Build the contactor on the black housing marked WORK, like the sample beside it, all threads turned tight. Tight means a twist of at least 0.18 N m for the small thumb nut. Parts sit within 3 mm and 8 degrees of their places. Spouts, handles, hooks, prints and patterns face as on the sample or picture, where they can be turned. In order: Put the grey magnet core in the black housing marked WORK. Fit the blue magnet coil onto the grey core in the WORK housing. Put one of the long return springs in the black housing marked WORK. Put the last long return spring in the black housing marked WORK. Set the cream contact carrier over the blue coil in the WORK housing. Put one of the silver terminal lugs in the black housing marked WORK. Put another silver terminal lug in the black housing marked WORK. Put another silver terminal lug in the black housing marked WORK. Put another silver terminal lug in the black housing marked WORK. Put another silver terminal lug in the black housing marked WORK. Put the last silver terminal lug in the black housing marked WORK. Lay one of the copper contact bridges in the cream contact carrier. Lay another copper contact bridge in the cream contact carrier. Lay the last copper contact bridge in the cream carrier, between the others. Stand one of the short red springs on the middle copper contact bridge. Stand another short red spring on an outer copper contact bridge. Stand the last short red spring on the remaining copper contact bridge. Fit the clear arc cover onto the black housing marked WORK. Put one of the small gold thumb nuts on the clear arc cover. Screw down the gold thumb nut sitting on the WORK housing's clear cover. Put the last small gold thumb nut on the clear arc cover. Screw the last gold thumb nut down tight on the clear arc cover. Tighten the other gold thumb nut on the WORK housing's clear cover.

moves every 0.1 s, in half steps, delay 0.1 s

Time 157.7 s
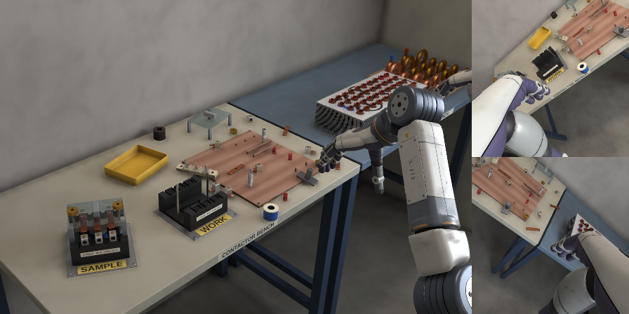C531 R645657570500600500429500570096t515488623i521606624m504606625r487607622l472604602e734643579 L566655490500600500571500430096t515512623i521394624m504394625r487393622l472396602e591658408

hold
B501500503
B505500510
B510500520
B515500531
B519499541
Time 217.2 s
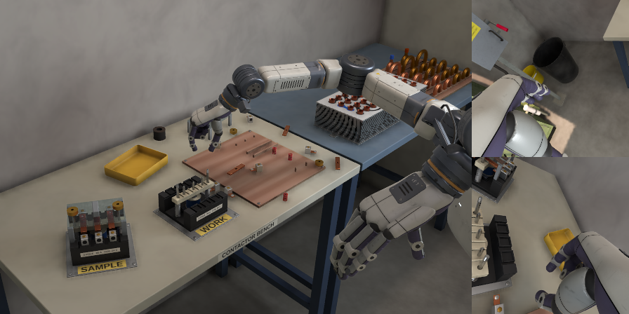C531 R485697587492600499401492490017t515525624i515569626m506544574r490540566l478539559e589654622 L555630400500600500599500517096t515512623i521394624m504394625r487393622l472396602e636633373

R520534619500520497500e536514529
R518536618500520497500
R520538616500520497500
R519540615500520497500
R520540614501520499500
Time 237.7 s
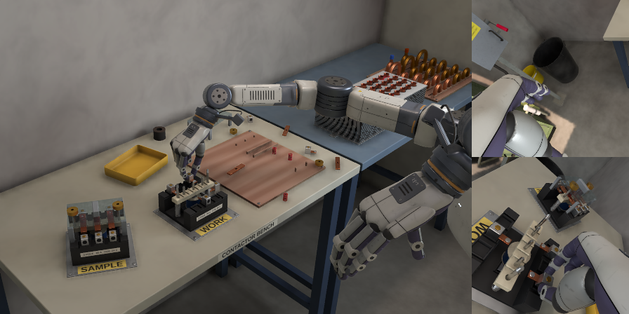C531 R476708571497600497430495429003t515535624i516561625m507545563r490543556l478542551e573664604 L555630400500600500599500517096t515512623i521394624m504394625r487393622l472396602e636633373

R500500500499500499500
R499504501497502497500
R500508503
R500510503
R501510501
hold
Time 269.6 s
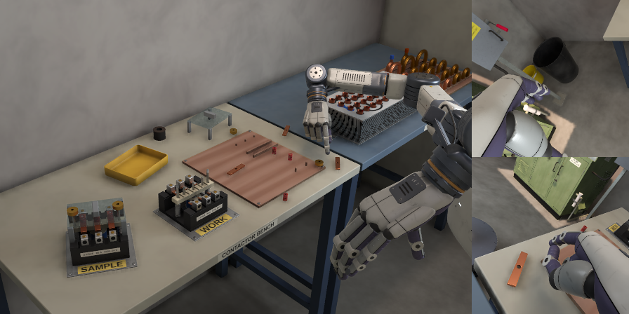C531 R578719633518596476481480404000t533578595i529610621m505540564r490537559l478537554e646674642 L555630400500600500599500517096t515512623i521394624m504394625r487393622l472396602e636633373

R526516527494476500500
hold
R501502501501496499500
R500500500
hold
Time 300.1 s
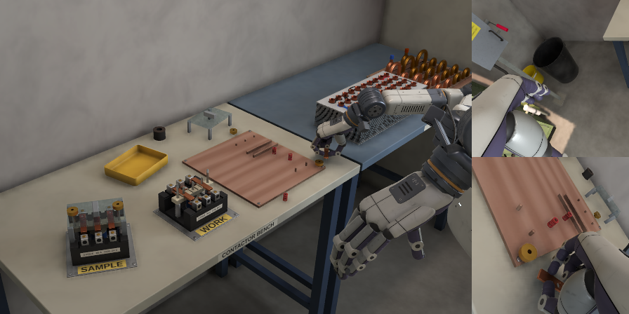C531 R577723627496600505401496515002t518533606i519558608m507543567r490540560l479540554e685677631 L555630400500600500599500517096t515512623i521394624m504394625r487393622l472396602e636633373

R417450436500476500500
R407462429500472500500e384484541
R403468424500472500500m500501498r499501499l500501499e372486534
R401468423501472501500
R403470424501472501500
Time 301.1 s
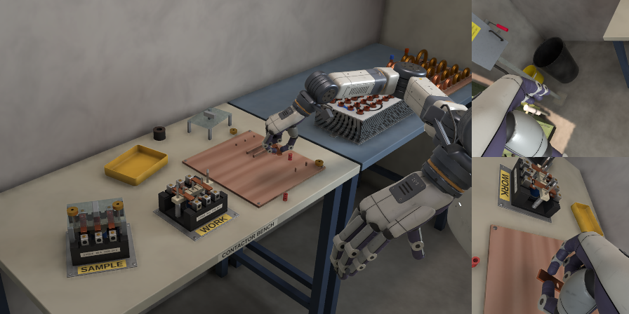C531 R537704596494600505403495475003t518533607i519558609m507545562r490542556l478542551e631666642 L555630400500600500599500517096t515512623i521394624m504394625r487393622l472396602e636633373

R401476423501474501500
R401478423501472501500e389472454
R401478423501472501500e394472447
R401480426501472501500e397476438
R403484424501472501500e400480430
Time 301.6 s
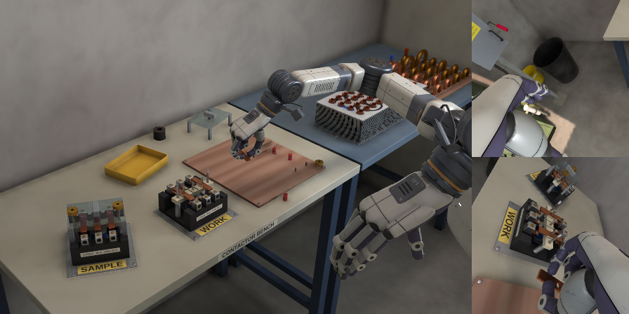C531 R513699578492600505412496453003t518533607i519558609m507545562r490542556l478542551e603660632 L555630400500600500599500517096t515512623i521394624m504394625r487393622l472396602e636633373

R403488424503474503500
R403494424503474503500
R411514430503476503500
R426536443501478501500
R455548468500486503500
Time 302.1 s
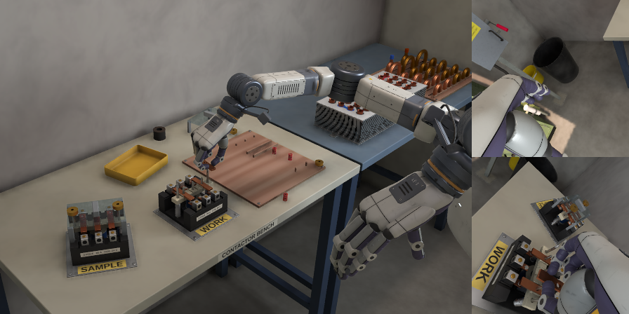C531 R488696558490599505426496433003t518533607i519558609m507545562r490542556l478542551e580657613 L555630400500600500599500517096t515512623i521394624m504394625r487393622l472396602e636633373

R482546487
R499528501
R501510501
hold
hold
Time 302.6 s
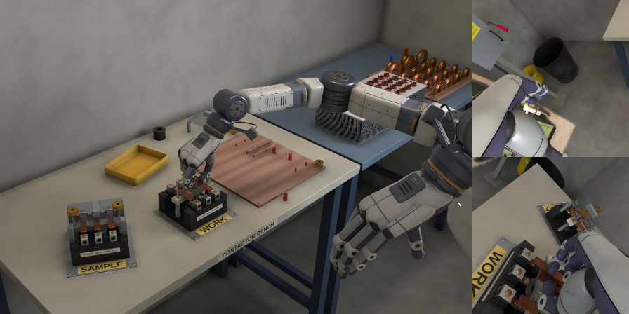C531 R482705554489599504430495429003t518533607i519558609m507545562r490542556l478542551e575661607 L555630400500600500599500517096t515512623i521394624m504394625r487393622l472396602e636633373

R501502499501502501500
R503504500503502503500
R504508499504502504500
R503510500
R500512500
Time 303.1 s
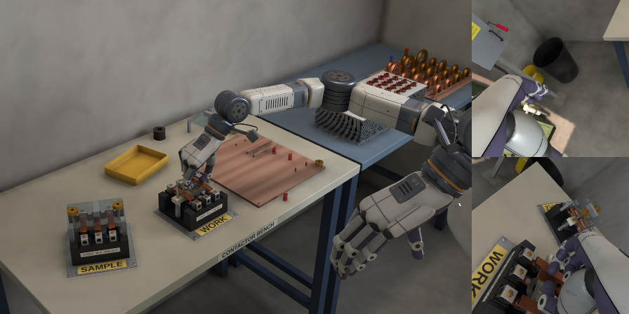C531 R482705553487599506429495429003t518533607i519558609m507545562r490542556l478542551e575661608 L555630400500600500599500517096t515512623i521394624m504394625r487393622l472396602e636633373

R499514501
R500514500501502499500e497498497
R500514500e503496500
R501512499500500500500
R500512500
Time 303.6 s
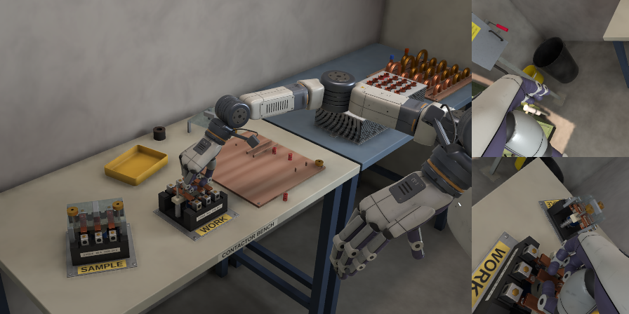C531 R482709554488599507429496430003t518533607i519558609m507545562r490542556l478542551e575661608 L555630400500600500599500517096t515512623i521394624m504394625r487393622l472396602e636633373

R500510500
R501512501
hold
hold
hold
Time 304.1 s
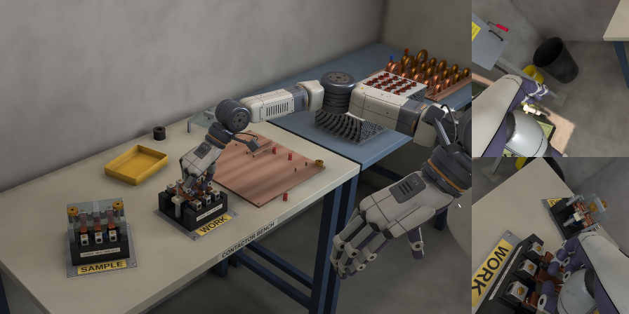C531 R482711554487599507429496430003t518533607i519558609m507545562r490542556l478542551e576663608 L555630400500600500599500517096t515512623i521394624m504394625r487393622l472396602e636633373

Rt500505498i500495497
Rt500501499i500499499
Rt500499500i500501500
Rt500496501i500504500
Rt500494501i500507500m500500501
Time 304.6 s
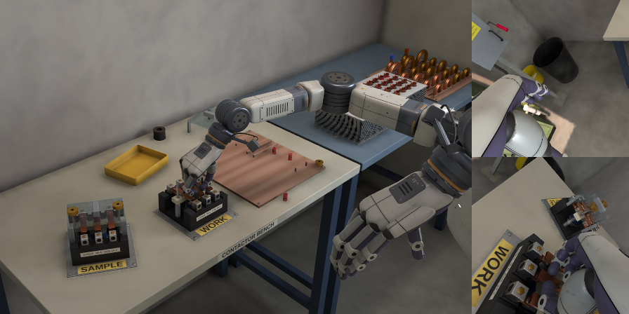C531 R482711554487599506429496430003t518533607i519558608m507545562r490542556l478542551e576663608 L555630400500600500599500517096t515512623i521394624m504394625r487393622l472396602e636633373

Rt500496500i499507500m500499505r500498503l500500503
Rt500498499m500499506r500498506l500499504
Ri499501499m500500506r500499505l501498506
R500498500m500500506r500500503l500499503
R499482499m500500506r500500502
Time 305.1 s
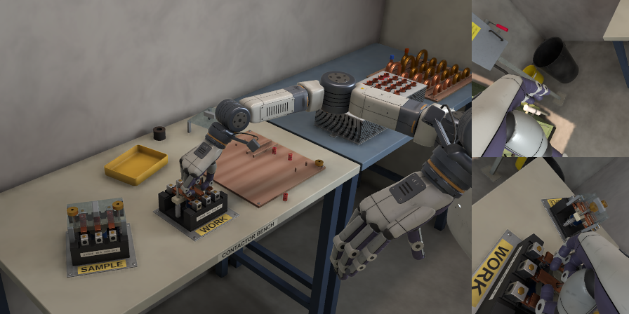C531 R482711554487599507429496430011t518528606i518566608m507544568r490540561l478541555e576663608 L555630400500600500599500517096t515512623i521394624m504394625r487393622l472396602e636633373

R500462503r500500502l500500502
R511438517500498500500r500500502
R525428535499496499500t500501500r500500502
R538432555497494497500r500500502
R542448562497494497500r500500502l501499501e540480545
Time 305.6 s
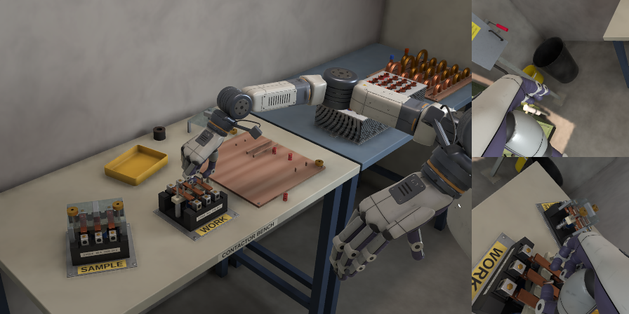C531 R484702556487599506430496429011t518528606i518565608m507544574r490540564l478540558e578660610 L555630400500600500599500517096t515512623i521394624m504394625r487393622l472396602e636633373

R537474553e533490538
R525494535500498497500
R512504516
hold
hold
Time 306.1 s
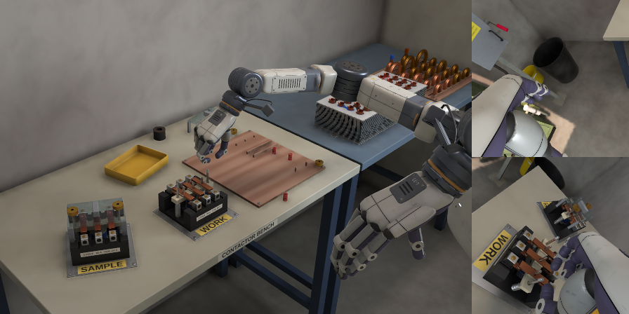C531 R492695567489599505432496427011t518529606i518565608m507544574r490540566l479539559e585658618 L555630400500600500599500517096t515512623i521394624m504394625r487393622l472396602e636633373

hold
Ri500500501
Rt500497505i499505507m499500506
Rt500485515i500518516m498503524
Rt500471517i502531516m498526543
Rt501466511i505530509m501557543
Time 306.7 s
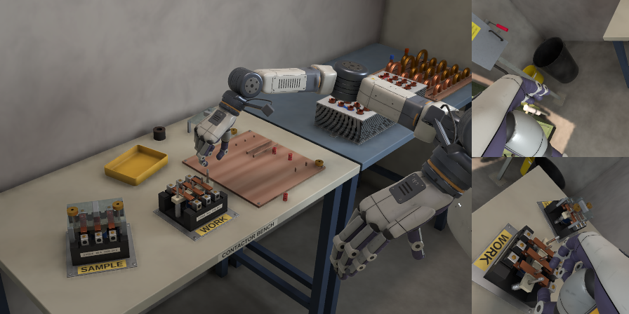C531 R492695567489599505432496427026t518520617i517578621m505544590r490540566l479539559e585658618 L555630400500600500599500517096t515512623i521394624m504394625r487393622l472396602e636633373

Rt498474502i505520500m501553527
Rt497486499i504509498m501537507
Rt497494499m501515499
hold
hold
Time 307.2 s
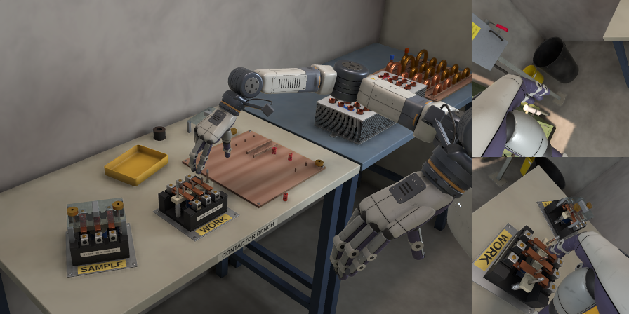C531 R492695567489599505432496427096t515488623i523602626m506605625r490540566l479539559e585658618 L555630400500600500599500517096t515512623i521394624m504394625r487393622l472396602e636633373

R508496512500498500500t500512501i501491500m500488500
R518494527500496500500
R536496552499494499500t500514500i500491499m500487500
R548500568497494497500t500512500i500492499m500488500
R557508583496494496500t500514500i500489500m500488500
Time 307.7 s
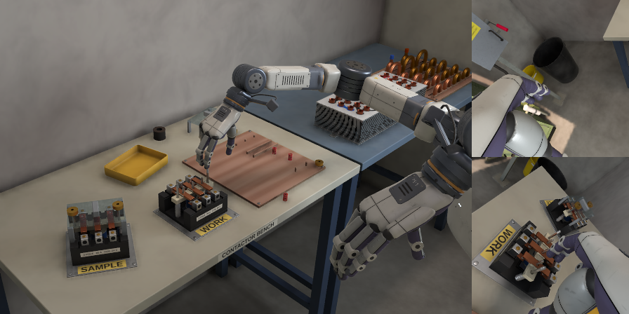C531 R496694573490599504434496425075t515502624i524592625m507592625r490540566l479539559e588658621 L555630400500600500599500517096t515512623i521394624m504394625r487393622l472396602e636633373

R560512586496492496500t500514500i500488500m500488500
R562516588497492497500t500512500i500488500m500488500
R560516586497492497500t500510500i500488500m500488500
R560520586497492497500t500509500i500488500m500488500
R560520586496490496500t500508500i500495500m500495500
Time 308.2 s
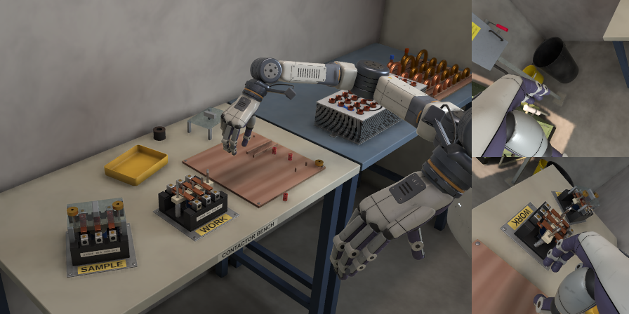C531 R510698593492600501438496421037t515521624i524573626m507572625r490540566l479539559e603662632 L555630400500600500599500517096t515512623i521394624m504394625r487393622l472396602e636633373

R560524586497490494500t500502500i500495500m500496500
R560524586499492496500t500503500m500498500
R559526585497492497500t500501500i500498500
R560528583497492497500t500506499i500497499m500497499r500500498l500500499
R557534583497492497500t500501500i500499500m500499500r499500500l500500501
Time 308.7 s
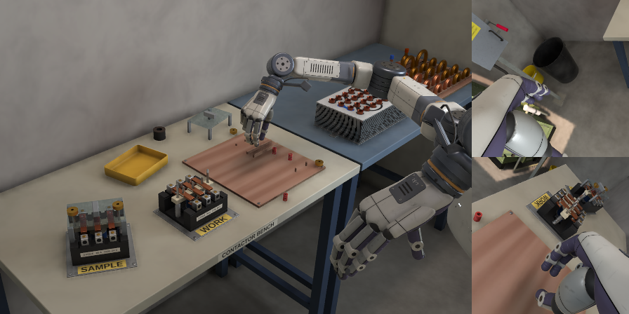C531 R525703614494600498444495417025t515526624i524566626m506566625r490540566l479539559e617665638 L555630400500600500599500517096t515512623i521394624m504394625r487393622l472396602e636633373

R556538582497492497500t500505499i500497499m500497499r500500499l500500499
R553544576497492497500t500499500i500501500m500501500r500500501l500500501
R547546566497492497500
R533542546499494496500t500498501m500502501
R516534526
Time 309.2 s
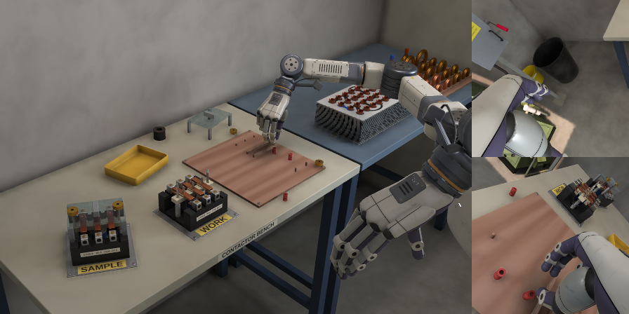C531 R538713632496600496450494414022t515528624i524565625m507566625r490540566l479539560e627666641 L555630400500600500599500517096t515512623i521394624m504394625r487393622l472396602e636633373

R505520509
hold
hold
hold
R499514501t500503499m500499499
R497528500497498500500t500508498i500498500m500497499r500500498l500500498
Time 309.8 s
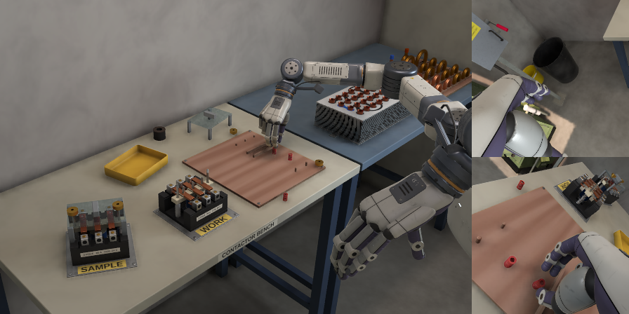C531 R539716634497600496450495413023t515528625i524566625m507566625r490540566l479539560e628666641 L555630400500600500599500517096t515512623i521394624m504394625r487393622l472396602e636633373

R499536499t500502500i500501500m500499500r500500499l500500499
R499530499t500504500i500499500m500498500r500500499l500500499
R500518500t500503500i500499500m500498500r500500497l501500497
Rt500498500i500498500m500499500r500500501l501500501
hold
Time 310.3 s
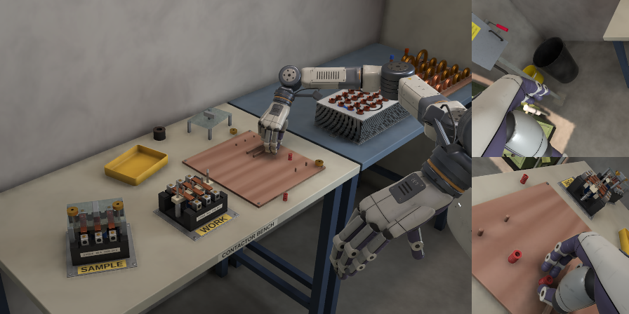C531 R538722633497600494451494413017t515533624i524565625m506564625r490540565l478539559e626666641 L555630400500600500599500517096t515512623i521394624m504394625r487393622l472396602e636633373

Rt500502501i500496501m500496501
Rt500503500i500496500l500500501
Rt500504500i500495500m500495500
Rt500505500i500494500m500494500
Rt500504500m500494499
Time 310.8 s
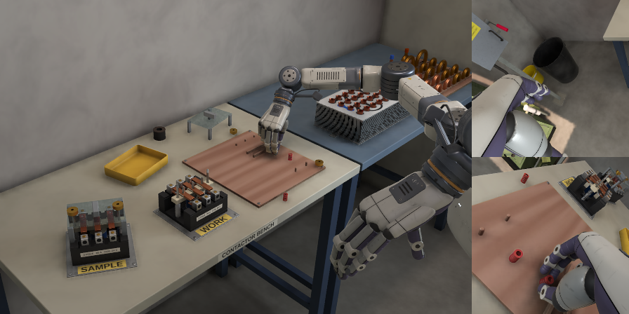C531 R539723634497600494451494413010t515535624i524560625m506559626r490540566l479539560e626666641 L555630400500600500599500517096t515512623i521394624m504394625r487393622l472396602e636633373

Rt500499500i500494500m500500499
Rt500501500i500495500m500498499
Rt500507498i499498499m499496499r500500499l500500499
R499498499r500500497l500500497
R496484496500504500500
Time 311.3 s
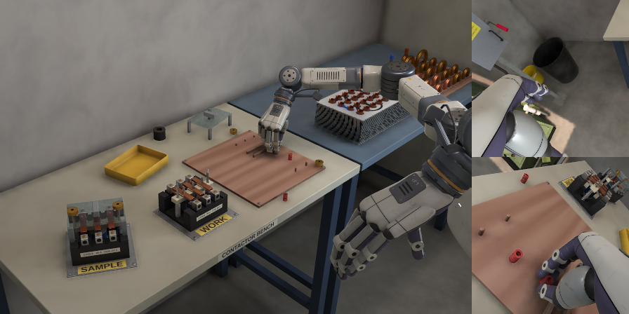C531 R539723634497600494451494413006t515534625i524554626m507557626r490540566l479539560e626666641 L555630400500600500599500517096t515512623i521394624m504394625r487393622l472396602e636633373

R489468486500508500500r500500497l501500497
R473456463501522499500r500501498l501501498
R452450435501532499500i500497499r500501498
R438450418501540499500
R433450409501544501500
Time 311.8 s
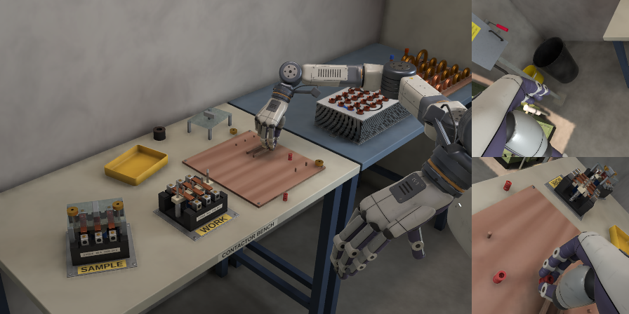C531 R534715627498600495440495420005t515536625i523556626m506556626r490541562l479540556e627666641 L555630400500600500599500517096t515512623i521394624m504394625r487393622l472396602e636633373

R431454408501546501500
R431456408500546500500e455494488
R431458408500546500500e442488483 Le501500499
R430458406500546500500e434484477
R430460406500544500500e429484471
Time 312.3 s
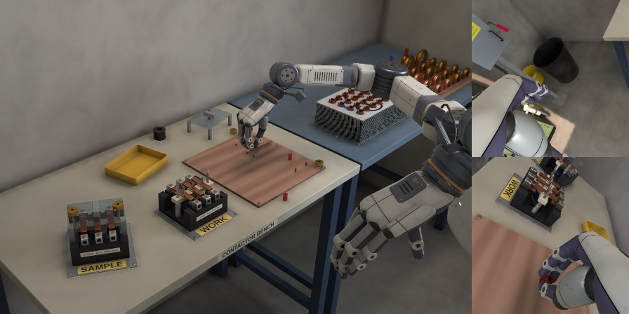C531 R518705606497600497416496446004t515536625i524555626m506556626r490541561l479540555e618665638 L555630400500600500599500517096t515512623i521394624m504394625r487393622l472396602e636633372

R430462406500544500500e417482463
R430464406500546500500e416476456
R430466406500546503500e409476446
R429468405500546503500e408472436
R429470405501546501500e404474423
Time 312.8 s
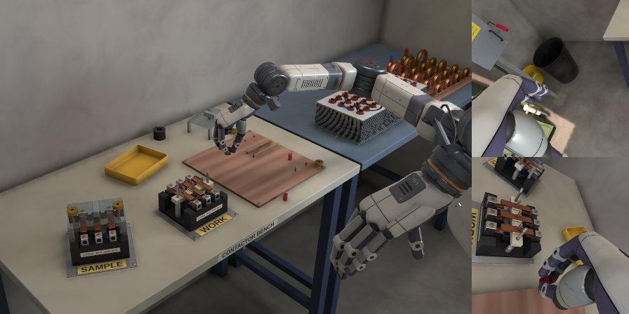C531 R501695583496600499402496480004t515536625i524555626m506556626r490541561l479540555e598660629 L555630400500600500599500517096t515512623i521394624m504394625r487393622l472396602e636633373

R429474405500544500500e404474411
R430484406499544501500m500496498r500501499l500500499e412474405
R438508415499540501500e423488408
R451530431501534501500e438500418
R470546460501522501500e463512450
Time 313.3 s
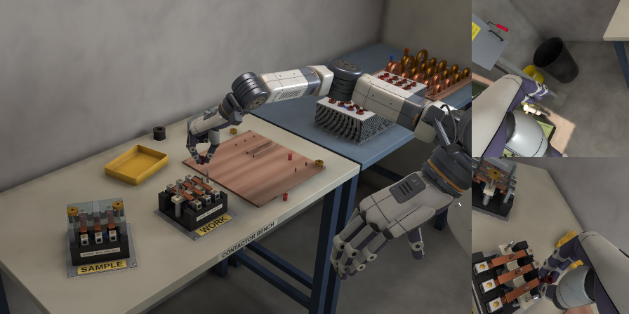C531 R484691561495600500401495516004t515536625i524555626m506556626r490541560l479540555e577654608 L555630400500600500599500517096t515512623i521394624m504394625r487393622l472396602e636633373

R488544484e486510480
R499528501e501508501
Rm500497499e504504504
R501500501
hold
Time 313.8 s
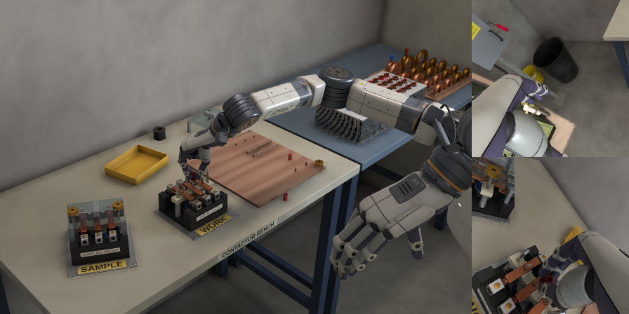C531 R480699556495600501403495525004t515536625i524555626m506556626r490542560l479540554e572656602 L555630400500600500599500517096t515512623i521394624m504394625r487393622l472396602e636633373

hold
R499502499503500500500
R496508498509500497500
R496512498511500497500
R499514499
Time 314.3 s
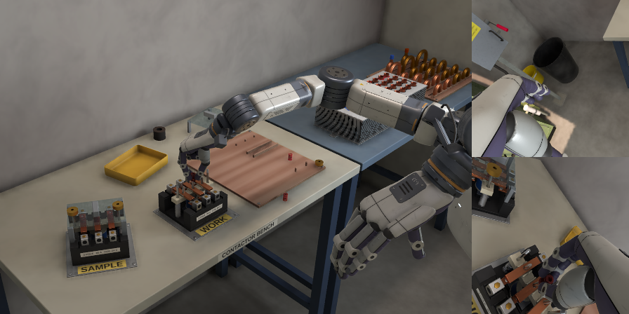C531 R480700556496600504403495525005t515536625i524555626m506556626r490542560l479540554e572656601 L555630400500600500599500517096t515512623i521394624m504394625r487393622l472396602e636633373

R499512499
R500512500
R500512500
R500514500
R500514500
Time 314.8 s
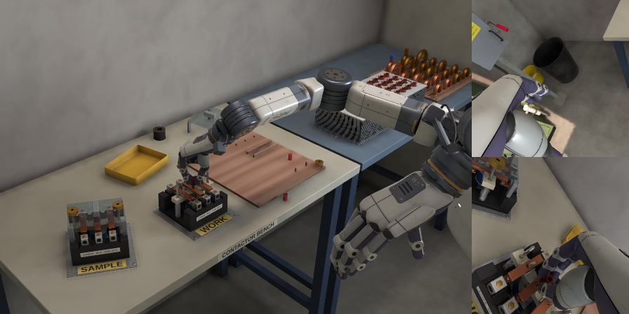C531 R480703556496600506403494525005t515536625i524555626m506556626r490542560l479540554e571657600 L555630400500600500599500517096t515512623i521394624m504394625r487393622l472396602e636633373

R500512500
R500512500
R500510500
hold
hold
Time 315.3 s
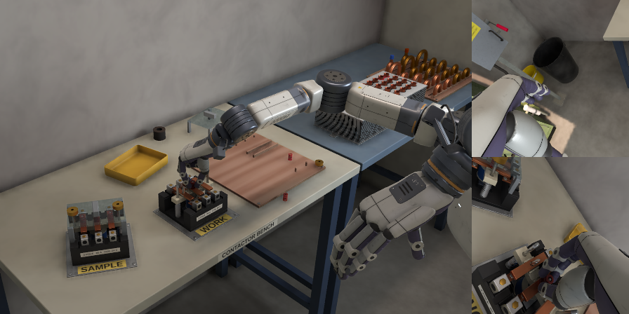C531 R480705556496600506403494525005t515536625i524555626m506556626r490542560l479540554e571658600 L555630400500600500599500517096t515512623i521394624m504394625r487393622l472396602e636633373

hold
Rt500503499i499498499m500498499
Rt500501500i500499500m500499500
Rt500498500i500502500m500502500
Rt500497500i500504500m500504500
Rt500494500i500508500m500508500r500500501l500500501
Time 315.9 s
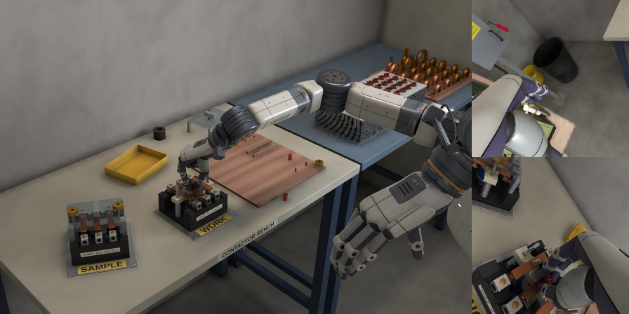C531 R480706556496600506403494525006t515535625i524556626m506557626r490542560l479540554e571658600 L555630400500600500599500517096t515512623i521394624m504394625r487393622l472396602e636633373

Rm500506499r500500502l500500502
Rt500498500i500504500m500503499l500499503
Rr500500502
R500494500r500500502l500499503
R500478500
